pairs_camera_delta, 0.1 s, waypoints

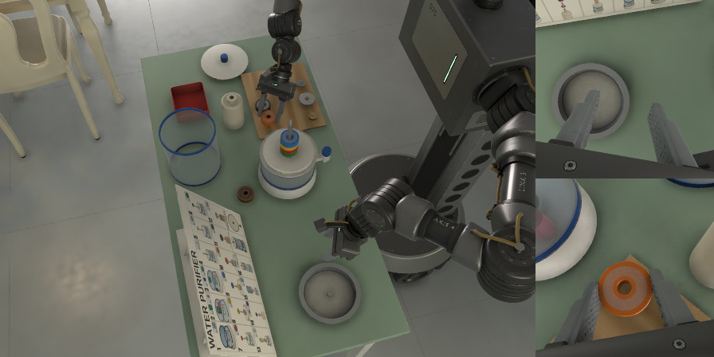R 4 -199 1592, -25 89 38, -92 -35 20, 50. L 146 162 1211, -34 42 84, 14 -86 49, 50. Camera 2077, 0 -49 -87

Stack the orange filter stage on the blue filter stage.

R: position x=+10 y=-19 z=-71 rotation rx=+0.3 ry=-0.2 rz=-0.3 grip=-11 | L: position x=+0 y=+0 z=+0 rotation rx=+0.1 ry=+0.6 rz=+0.1
